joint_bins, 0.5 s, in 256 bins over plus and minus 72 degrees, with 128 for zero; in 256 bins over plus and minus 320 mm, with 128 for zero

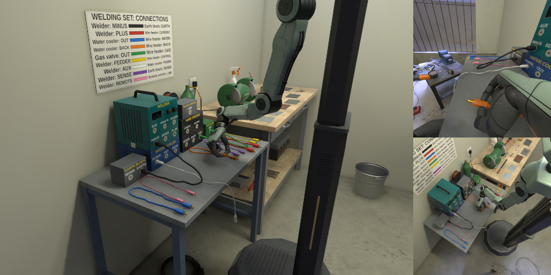R joints 26 8 66 37 -105 -82, 373 -15 843, -49 22 -84, 41 91 0, 4, tips 21 38 128, 24 69 131, 8 55 76, -13 51 67. Torso joints 836. Base. Camera -163 1213 1480, 43 -83 -37, -89 -46 0

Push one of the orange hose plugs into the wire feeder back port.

148 117 156 152 118 167 0 128 129 127 128 126 127 128 128 128 128 128 128 128 128 128 128
